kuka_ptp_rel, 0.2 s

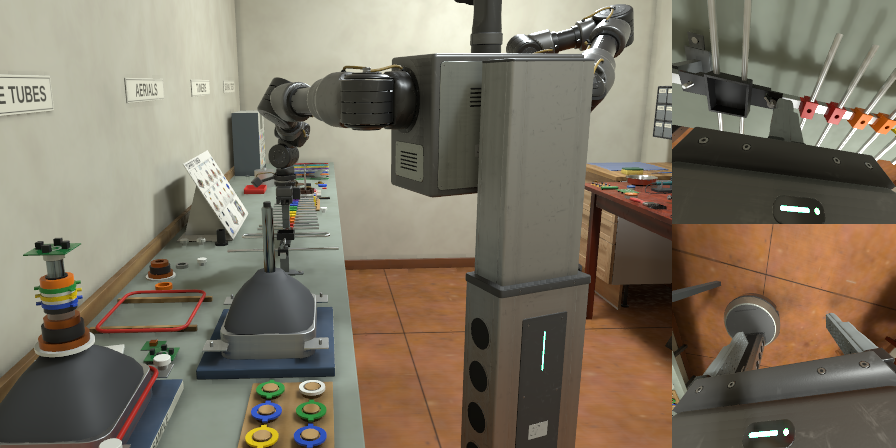R joints 136 52 -128 132 -73 20 156, 398 -357 313, 0 -1 -100, 11 -99 1, 110. L joints 91 13 -124 50 -64 22 21, 664 260 104, 0 0 -100, 94 -34 0, 0. Torso joints 756. Base. Camera -1027 755 516, 91 -35 -23, -36 -93 -2

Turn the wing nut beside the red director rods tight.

R: PTP_REL {A1 -0.14, A2 -0.10, A3 -0.03, A4 -0.24, A5 0.03, A6 -0.01, A7 -0.15}
L: PTP_REL {A1 0.11, A2 0.70, A3 1.37, A4 3.24, A5 -0.32, A6 -2.07, A7 1.95}
L: GRIP(0.5)
